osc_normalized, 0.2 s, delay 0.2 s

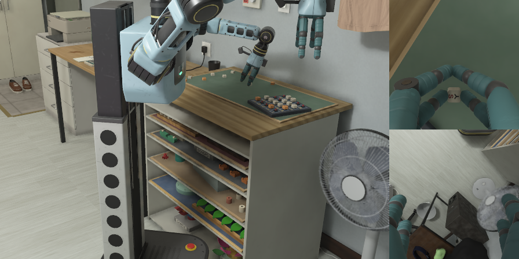R 493 -240 397, 0 0 -100, 0 100 0, 112, tips 19 -66 131, 19 66 131, -19 66 131, -19 -66 131. L 320 523 81, -34 7 -94, 21 98 0, 0, tips 19 5 131, 19 -8 131, -19 -15 131, -19 15 131. Base. Camera 377 -1387 636, -14 91 -39, 99 15 1

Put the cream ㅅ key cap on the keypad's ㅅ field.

[0.000, 0.000, 0.000, 0.000, 0.000, 0.000, -1.00, 0.000, 0.000, 0.000, 0.000, 0.000, 0.000, 0.000, 0.000, 0.000, 0.000, 0.000, 0.000, 0.252, -0.138, 0.000, -0.005, 0.000, -0.362, 1.00, 0.000, 0.000, 0.000, 0.000, 0.000, 0.000, 0.000, 0.000, 0.000, 0.000, 0.000, 0.000, 0.000, 0.000, 0.000]
